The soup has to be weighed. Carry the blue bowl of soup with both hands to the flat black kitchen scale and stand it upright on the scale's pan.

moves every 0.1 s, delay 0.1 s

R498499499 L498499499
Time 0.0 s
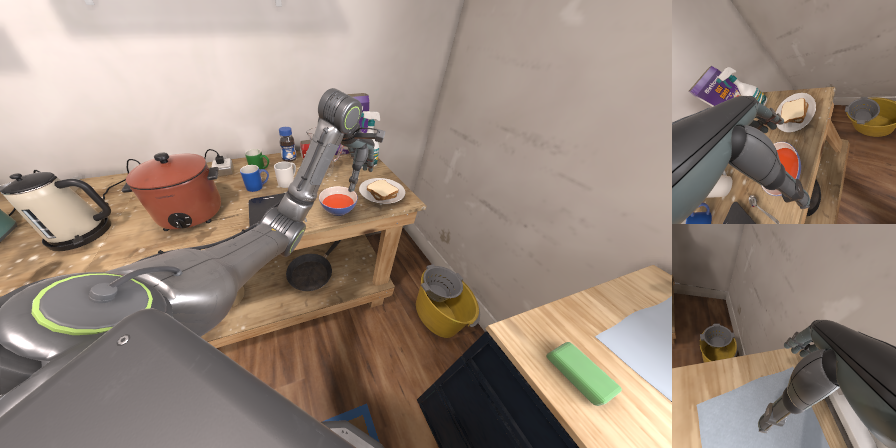C542 R680590315500600500546500589114t518487647i525624648m505625649r485625645l467623622e658587225 L517590413500600500453500412114t518513647i525376648m505375649r485375645l467377622e460602362

Lt506496501i501496498m500499500
Lt534475502i504487494m500487498r499495499l499499500
Lt562437488i509468482m501470492r496479492l494494496
Lt558405464i513458471m502454480r492466483l487488491
R499498500 Lt532415457i511464469m502459476r490464476l481481483
Lt502446469m501473479r492475480l483482481
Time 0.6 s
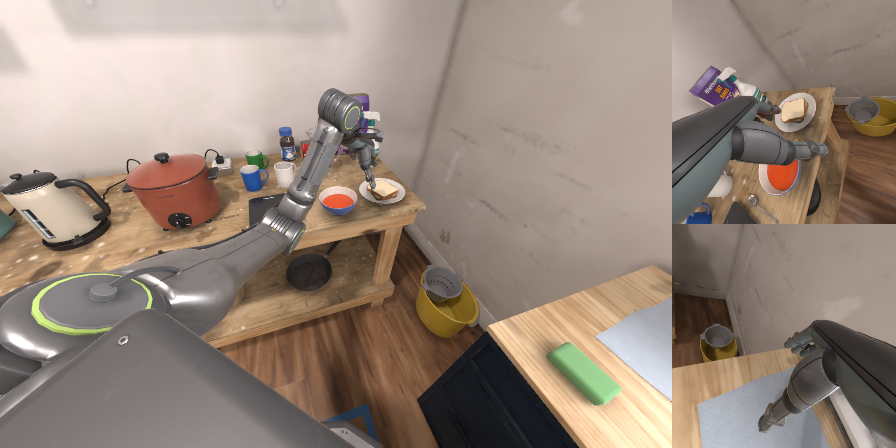C542 R680590315500600500546500589114t518487647i525624648m505625649r485625645l467623622e658587225 L517590413500600500453500412090t582453636i534346632m506343641r481353637l461374620e460602362

Lt497480486i503492489r496485485l488489486
Lt492490496m500493493r498492491
Lt495495498i501495494m500496495l497496495
Rt506504501i501504498m500501500 Ll498496495
Rt534525503i504519491m500513498r499505499l499501500 Ll499496495
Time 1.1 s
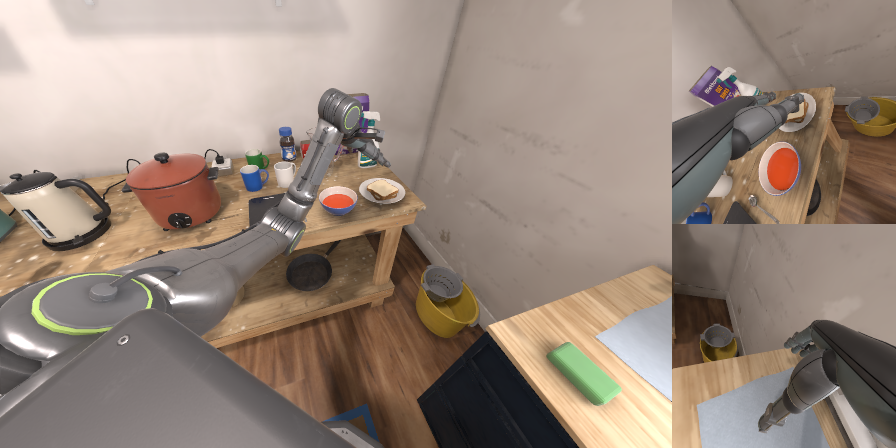C542 R680590315500600500546500589114t518487647i525624648m505625649r485625645l467623622e658587225 L517590413500600500453500412057t582397604i541329614m507314618r473324612l443357604e460602362

Rt563563488i509532482m501536490r496520493l494506496 Ll499496495
Rt558596464i513540472m502548478r493531485l487511492
Rt531585457i511533471m502540475r490539473l481519483
Rt501553470m501523481r492526479l483518481
Rt493520488i503508489m500511489r495516484l488511486
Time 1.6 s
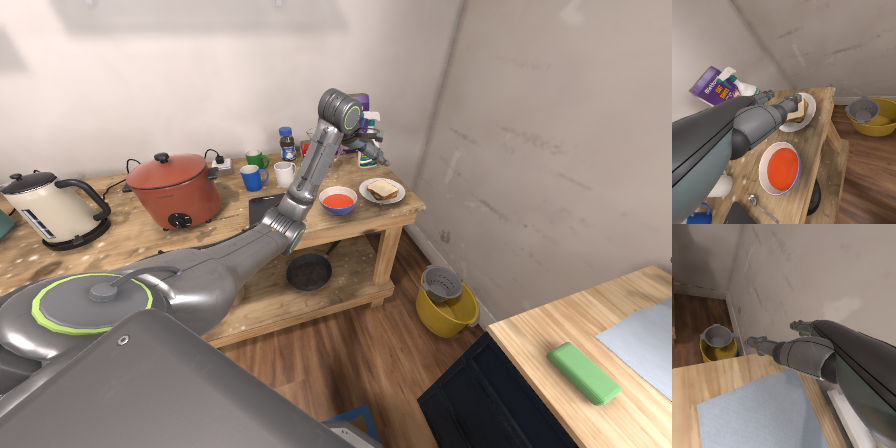C542 R680590315500600500547500589072t591580618i538665621m506674629r478659629l454633616e658587225 L517590413500600500453500412056t581396604i541327612m507317621r472324612l442353598e460602362

Rt492510496m500506493r498507491
Rt496505497m500499501r500501500l497504494 Lm500497496
R493499503501501502500i500499501m500492509r501492510l499501498 L497500500i500503504m500501501r501504504l501503504
R486500510502501506500i499495505m500488514r502487514l500498502 L495501501500499499500i499507508m500505506r501508509l501506508
R473500522505503512500i499492508m500492509r501488512l501494505 L490503503501498497500i498510511m500509509r501510511l502509510
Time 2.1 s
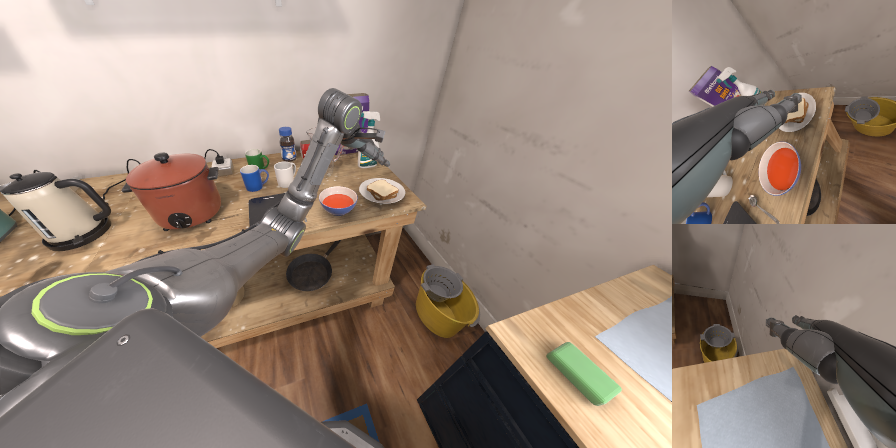C542 R680590315499600500547500588054t581604604i540670616m507682622r473672616l443641605e658587225 L517590413500600500453500412056t581396604i541328613m507317621r473326614l442353599e460602362

R460499534507505519500i499492507m500493506r500497502l501495504 L485505506501497496500i498511510m500509508r501508507l502510510
R448496543508506524500i499496503m500495504r500497502l500502498 L480506507501495495500i498511510m500509507r501507505l503510509
R443493547508507527500i500503496l500503497 L477507508501494495500i498515511m500507504r501506504l503513509
R442489548508507528500i500504495l499503497 L474508508501493496500i499508506m500507503r501507504l501505503
R443487547507508528500i501504495l499502497 L473509508501492496500i499509505m500511505r501508503l502507504
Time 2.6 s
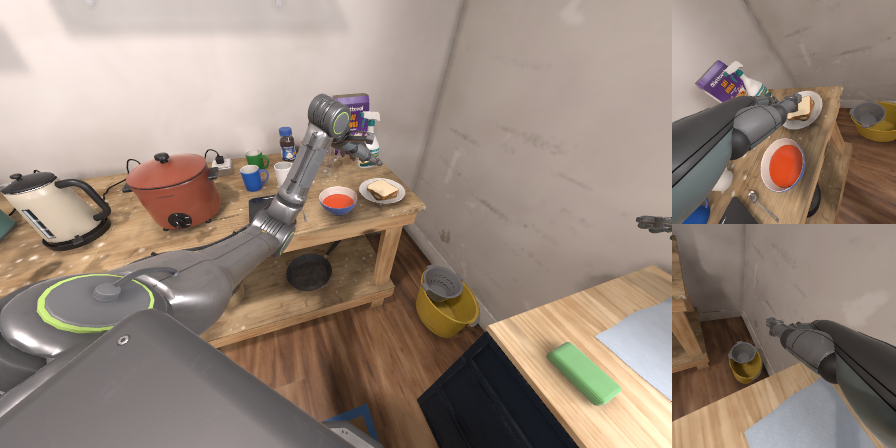C542 R663589330473596510552506585042t581604604i538656630m507670634r474660628l445635612e654591237 L511593415505600501458503409038t581396604i538346631m507334639r475346634l446370615e452605362

R442483547506508528500i501504496l499502497 L471510508501491497500t500499499i500501501m500501500r499488490l501502501
R442480546505507528500 L469511508500490497500t498498499i500505503m500507504r499494494l501504503
R442477546504507528500 L467511508500490497500t496496498i499508505m500511506r501505502l502507504
R443475545504507527500 L466511508500489497500t496497499i499508504
R443474545503507527500i501508491 L464512508500488497500t496497499i499506503m500509505r501507504
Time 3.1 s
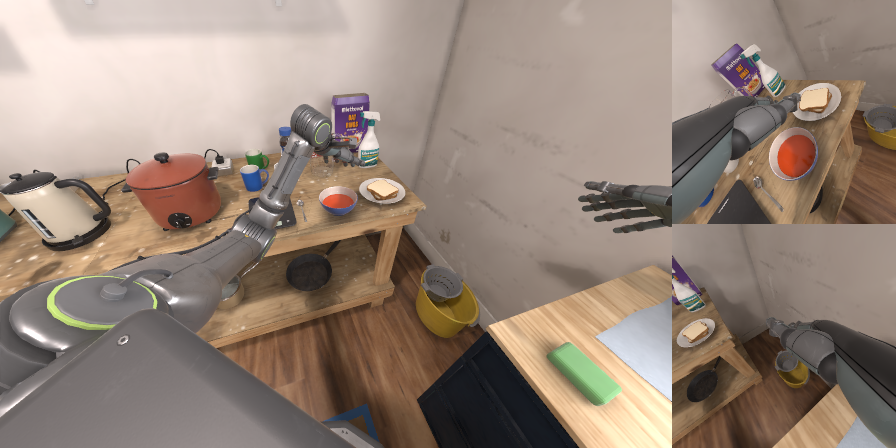C542 R637582351438576522555522580042t581604604i539658629m507670634r474660628l445633614e645594255 L500597419509600503470506405025t580394602i537356637m507347645r476347633l448378619e439608361

R443473544502507527500i501509490 L463512508500487498500t504503501i500495497m500494497l499496498
R443471543501507528500i501509491 L462512508500486498500
R443471542500507528500i501508491 L461513508500486499500i501495497
R442470541499507528500i501506492 L459513508500486499500
R441470540499506528500t500501499i500503496m500499501r500498502l498507493 L458513508500485499500
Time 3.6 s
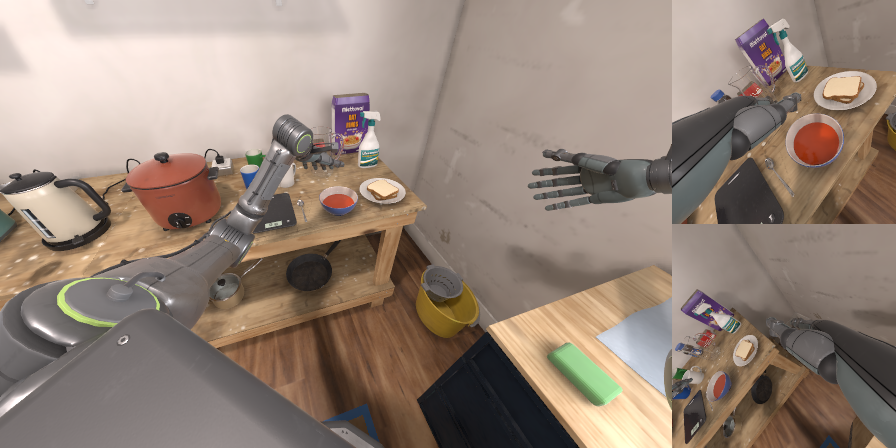C542 R612569370416545531550542576047t581604604i540667620m507670634r474660628l445633614e633595272 L485603423512599505489506401027t582395603i536355636m507346644r477354637l448377619e424609358

R440470539498506528500t498502499i500500499m500496503r501495504l499505494 L456514508500484499500
R439472537498506529500t496504498i500498502m500492506r501492506l500502497 L456514508500484498500
R440474535497506529500t495504498i500497502m500489507r501490507l501499501 L455514508500483499500
R441475533497506529500t495504498m500488507r501489507 L455514508500483499500
R442477531497505529500t495503499m500489506r501490505l499502498 L455514507500483499500
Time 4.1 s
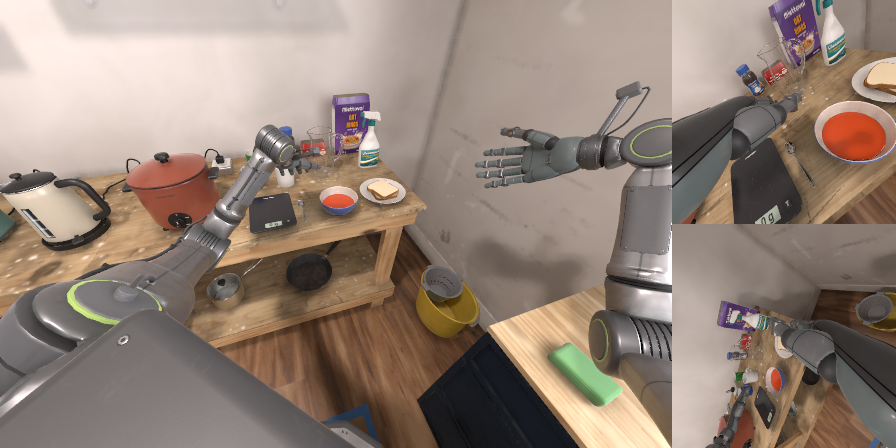C542 R589557388407508537533563570037t578607602i539662625m506662640r475651634l445634613e621596288 L469610426513599507514506401027t582395603i537355636m507345644r477354637l448377619e412610351

R444480529497505529500t505496502i500501498m500512492r499512491l499502497 L455514507500484499500
R446483526497505529500 L456514508500484498500
R448485522497505529500 L457514508500485498500
R452488519497505529500l499502497 L458515508499485498500
R456490515498505530500l499502498 L460515507499485498500
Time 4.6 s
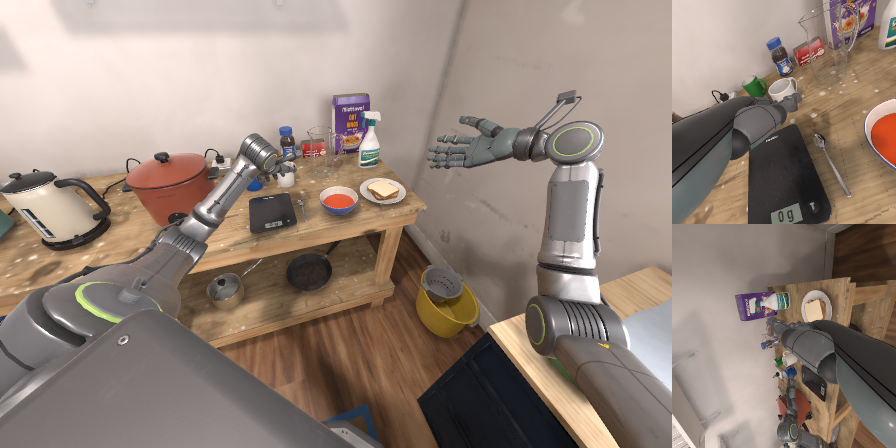C542 R565547401414472543508575565041t581605603i539658629m507669635r475659629l445632614e602600297 L450617430513599510537504407028t582395603i537355636m507345644r477354637l448377619e400608346

R461493512499505530500 L462515507499486497500
R465495508499505530500 L463515507499486497500
R471497504500505528500 L466515507499488496500
R477499501500505526500 L470514507499489496500
R485500499501504521500 L477512505499492497500
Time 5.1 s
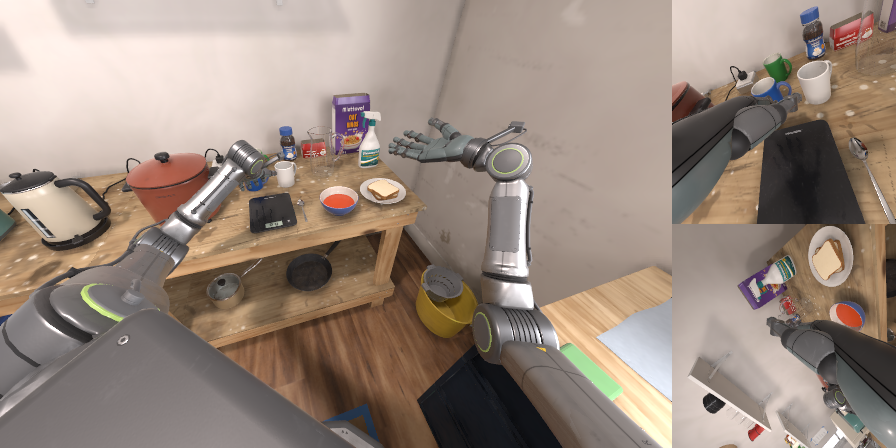C542 R550543407437440550480575563041t581605603i539658629m507669634r475659628l445632614e581609297 L434624433516598511556500417028t582395603i537355636m507345644r477354637l448377619e391605342

R491500497501503516500 L483509503500494498500
R496500497500502510500 L490505501500496499500
hold
R500499498500501502500 L499499499
hold
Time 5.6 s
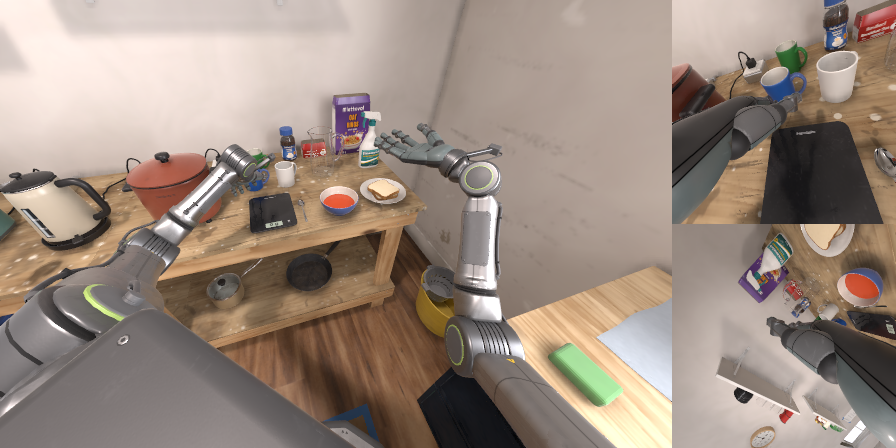C542 R546542407454428552466568565041t581605603i539658629m507669634r475659628l445632614e571615295 L427629435518598511563497422028t582395603i537355636m507345644r477354637l448377619e388604340

hold
hold
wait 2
R500498496 L501497497
hold
hold
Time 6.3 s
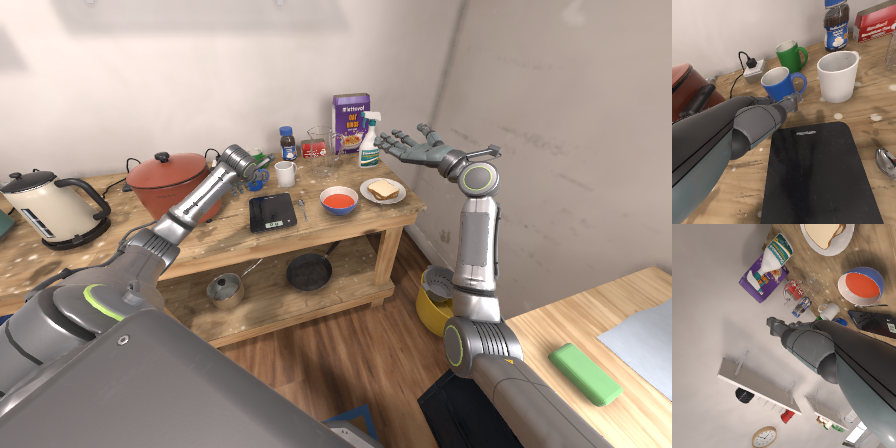C542 R546542407455428552466568565041t581605603i539658629m507669634r475659628l445632614e570615294 L427628435518598511563497422028t582395603i537355636m507345644r477354637l448377619e388604340

hold
hold
L499506498
L497514497
L498522496
R500498498 L499523497
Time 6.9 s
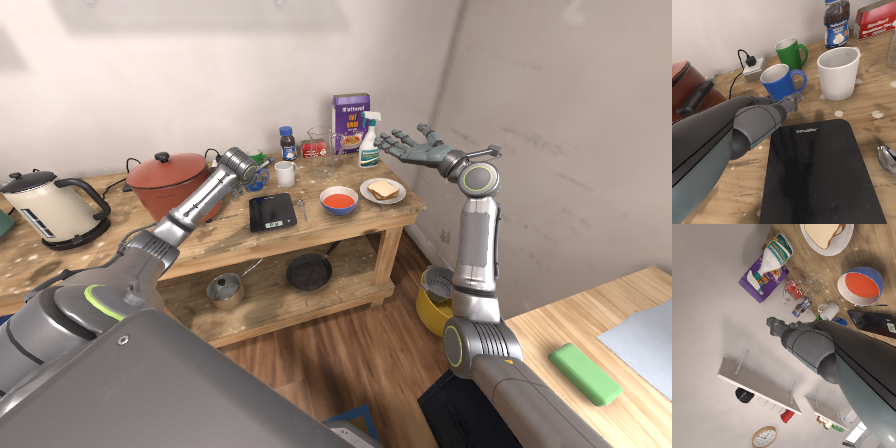C542 R546542407455428552466568565041t581605603i539658629m507669634r475659628l445632614e570615294 L426631435518598511563497422028t582395603i537355636m507345644r477354637l448377619e387605339

L502520496
L504515496
L507508495
L508502495
L511499494
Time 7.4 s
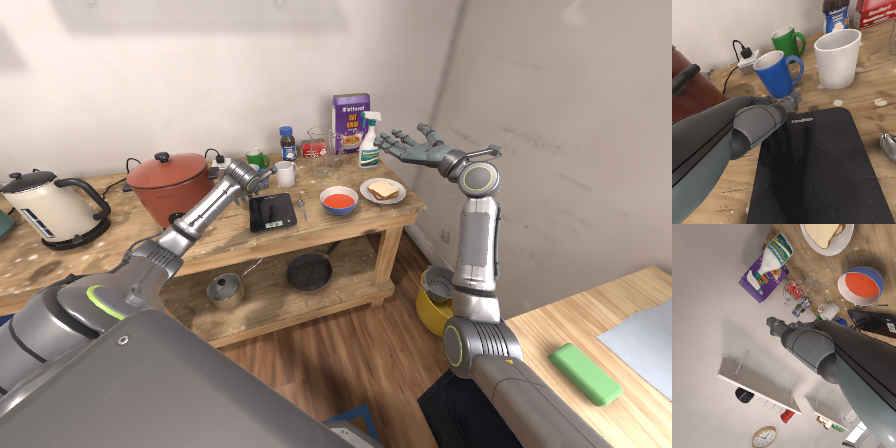C542 R546542407455428552466568565041t581605603i539658629m507669634r475659628l445632614e570615294 L427639434518598511563497422028t582395603i537355636m507345644r477354637l448377619e389610337

L513498493
L515499492
L517498492
L520498491m501505503
L522498490
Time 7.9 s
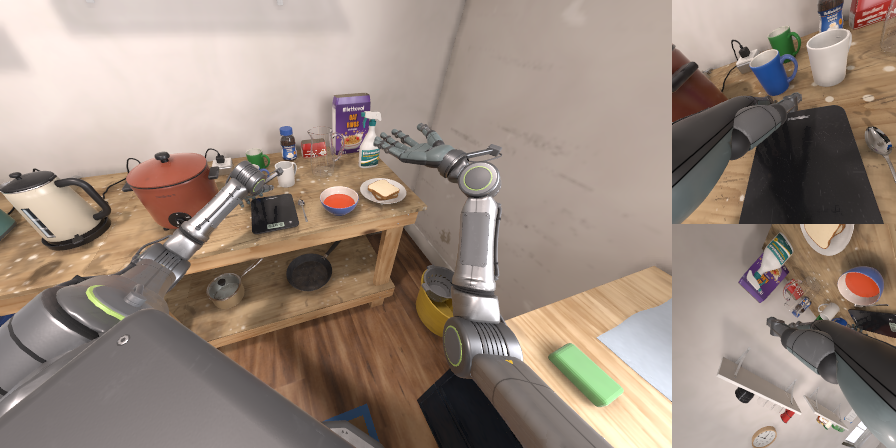C542 R546542407455428552466568565041t581605603i539658629m507669634r475659628l445632614e570615294 L434639431518598512563498422030t582395603i537355636m506341641r477354637l448377619e394614337

L523498489m501507504
L523499489m501508505
L522499489m501509505
L522499490m501509505
L519499491m500509505r501501501
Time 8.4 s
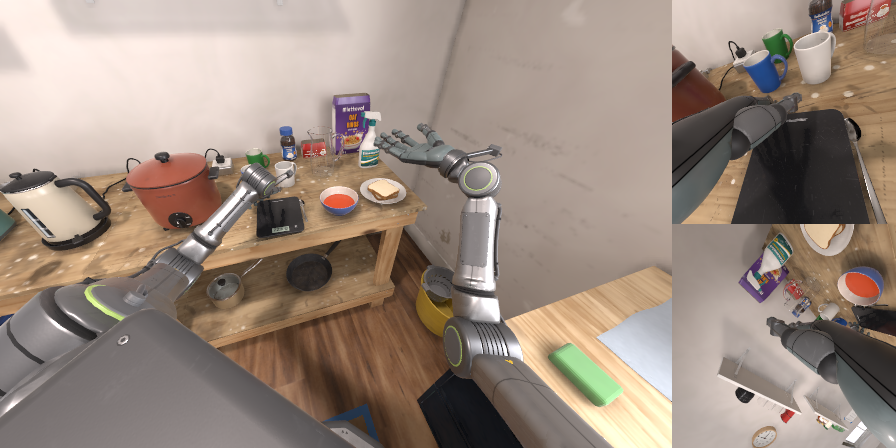C542 R546542407455428552466568565041t581605603i539658629m507669634r475659628l445632614e570615294 L441639428518598512563498422029t582395603i537355636m507342642r476354637l448377619e399618337

L517499492m500509505
L513499493
L509499495m499509505
L504496497m499509505
L500491499m499509505r501501501
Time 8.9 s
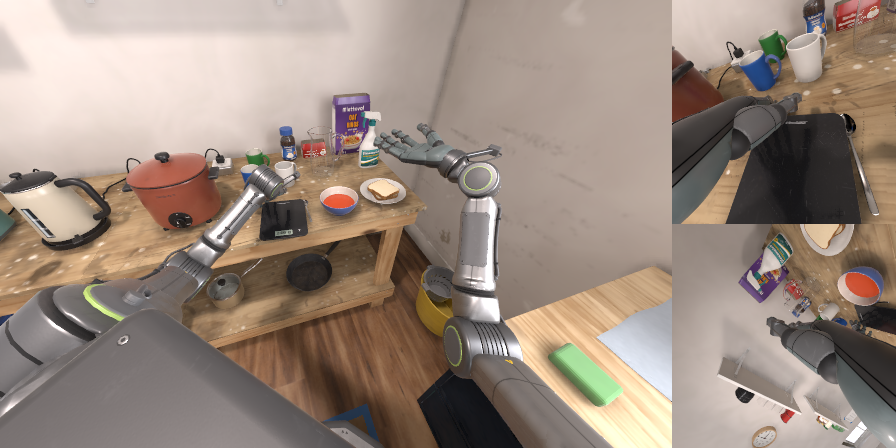C542 R546542407455428552466568565041t581605603i539658629m507669634r475659628l445632614e570615294 L446639426518598512563498422028t582395603i537355636m508344643r476354638l448377619e404621337

L498481500
L498470502499500498500m499506503
L503460508496500494500r500500499
L510452516492500488500m500496498
L516447522489500484500m500493496
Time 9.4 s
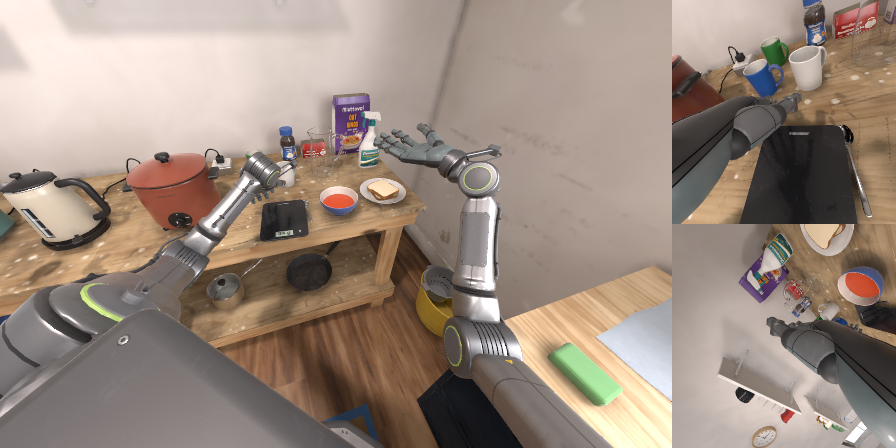C542 R546542407455428552466568565041t581605603i539658629m507669634r475659628l445632614e570615294 L447629428522597509563494422024t582395603i537355636m506352648r477355638l448377619e402616342

R501499499 L519443524488500481500
L520440522487499480500
L520439520488499479500
L520438518488499479500
L521439517489499479500
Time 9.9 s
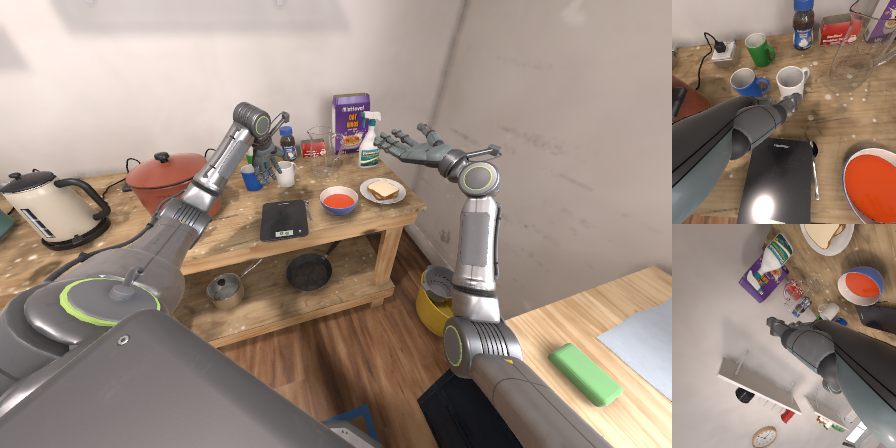C542 R546542407455428552466568565041t581605603i539658629m507669634r475659628l445632614e570615294 L456605437548587493557462427028t582395603i537355636m506345644r477354637l448377619e405594357

L521439516489499479500
L522439514489499479500
L521438512489499479500
L520438511490499478500
L520438509490500478500
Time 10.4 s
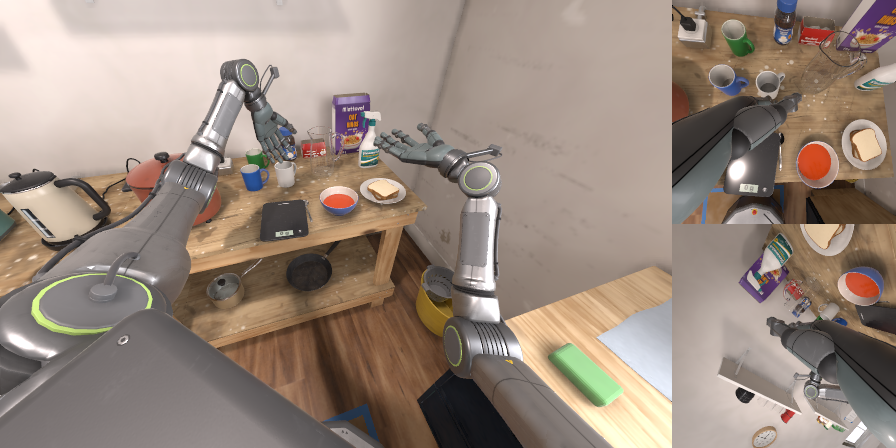C542 R546542407455428553466568565041t581605603i539658629m507669634r475659628l445632614e570615294 L466578444573566480541435436028t582395603i537355636m506345644r477354637l448377619e413574367

L520438508490500478500
L520438506489500479500
L519439504489500479500
L517442501490500481500
L515448498491500483500
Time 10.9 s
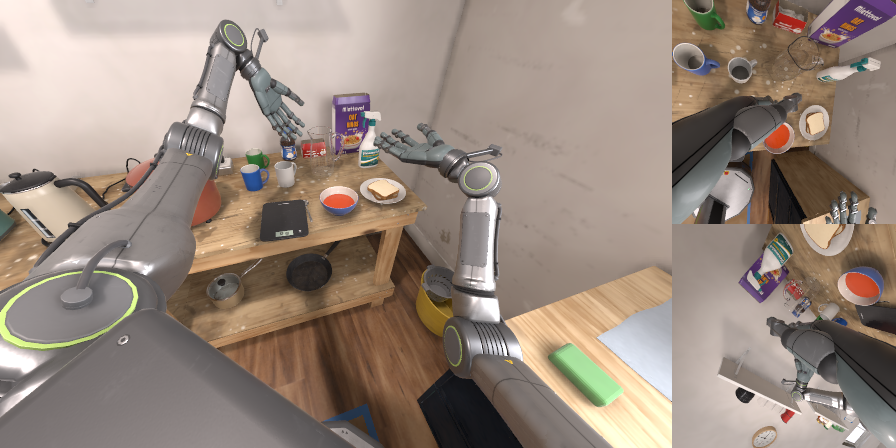C542 R546542407455428552466568565041t581605603i539658629m507669634r475659628l445632614e570615294 L475551447589535472517416449028t582395603i537355636m506345644r477354637l448377619e422554373

L511459497493500486500
L508470497494500490500
L504483497
hold
L501497497
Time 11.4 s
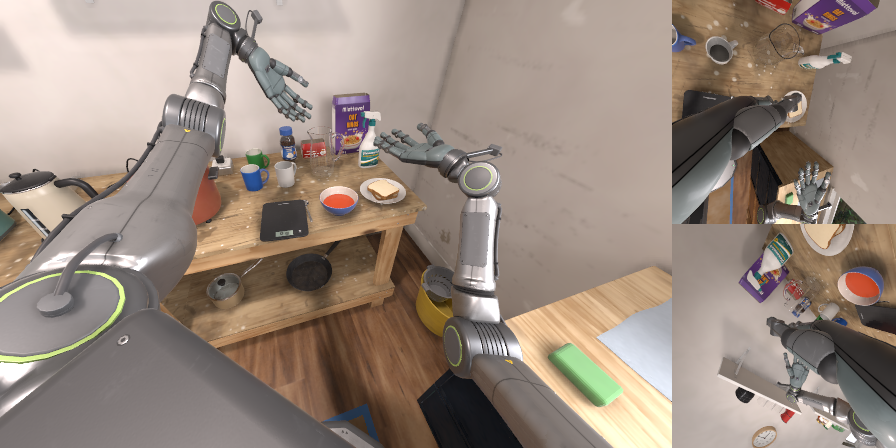C542 R546542407455428552466568565041t581605603i539658629m507669634r475659628l445632614e570615294 L479536447593517469502410457028t582395603i537355636m506345644r477354637l448377619e428541374

hold
hold
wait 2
L501499496
L501500495
hold
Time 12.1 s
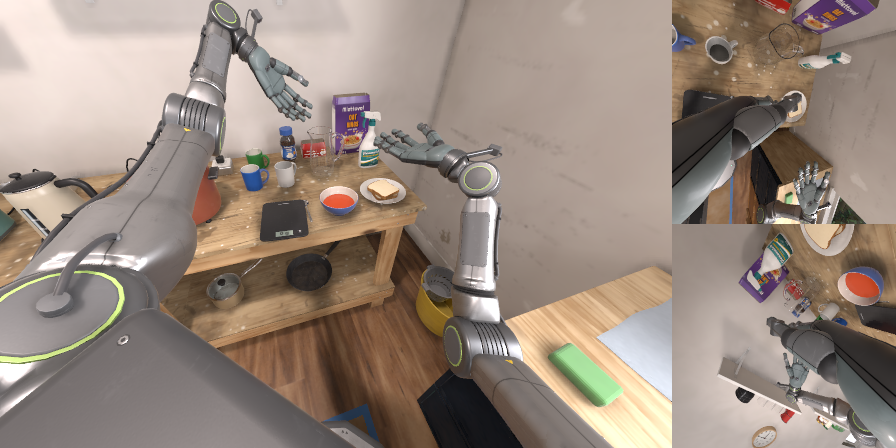C542 R546542407455428552466568565041t581605603i539658629m507669634r475659628l445632614e570615294 L479536447593517469502410457028t582395603i537355636m506345644r477354637l448377619e428541374

hold
hold
hold
R500501498 L500501497
R500505498e502504501 L500505497e503505500
R500511498e502510501 L500510497e503510500
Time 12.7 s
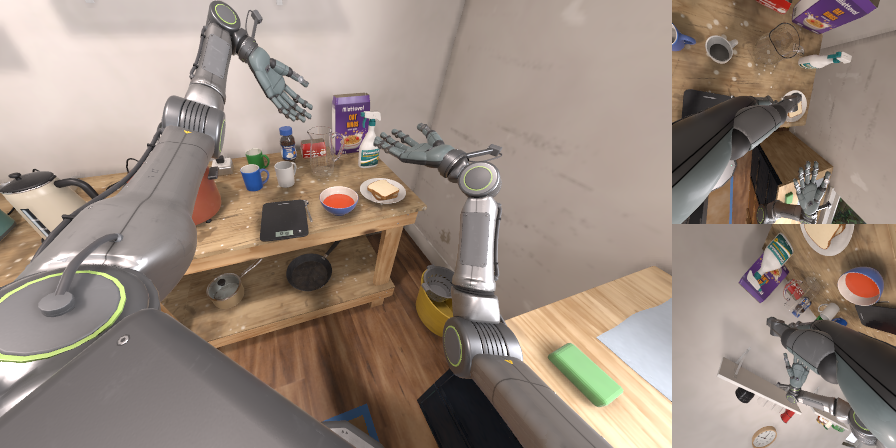C542 R546542407455428552466568565041t581605603i539658629m507669634r475659628l445632614e570615294 L479537447593517469502410457028t582395603i537355636m506345644r477354637l448377619e427541374

R500516498e502516502 L501516497e503516500
R501521498e502520502 L501521497e504520501
R501525498e501524501 L501525497e503525501
R501530498e501527499 L501530497e502529501
R500528498e501526500 L501528497e502527501
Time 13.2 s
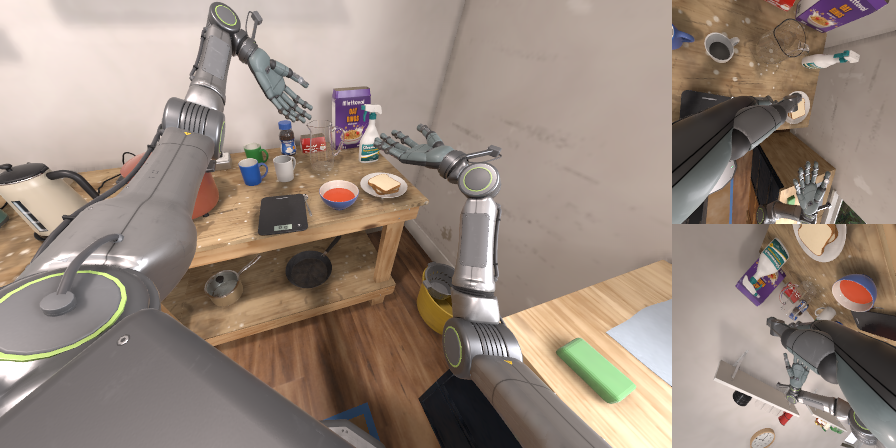C542 R546544401457428554468568566041t581605603i539658629m507669634r475659628l445632614e566617287 L480538443593517466501410457028t582395603i537355636m506345644r477354637l448377619e426543372

R500528498e501525500 L500527497e502527501
R500524498e501523501 L500523497e503523501
R500523498e502522502 L500522497e504521501
R500522498e502523502 L501523497e504522501
R500524498e502524502 L501525497e504524501
